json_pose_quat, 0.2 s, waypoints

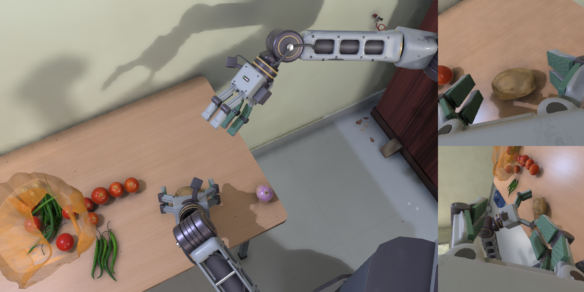R 633 -284 232, 41 76 -50, -30 -41 -86, 83. L 683 -171 36, 34 -63 -70, -88 -47 0, 112. Camera 458 270 1206, 14 -45 -88, -95 -31 0
{"right": {"position": [0.633, -0.284, 0.232], "rotation": [0.487, -0.833, 0.242, -0.102], "gripper": 0.083}, "left": {"position": [0.683, -0.171, 0.036], "rotation": [0.200, 0.792, -0.472, 0.333], "gripper": 0.112}}

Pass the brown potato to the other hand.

{"right": {"position": [0.633, -0.285, 0.232]}, "left": {"position": [0.685, -0.174, 0.032], "rotation": [0.199, 0.791, -0.471, 0.337]}}
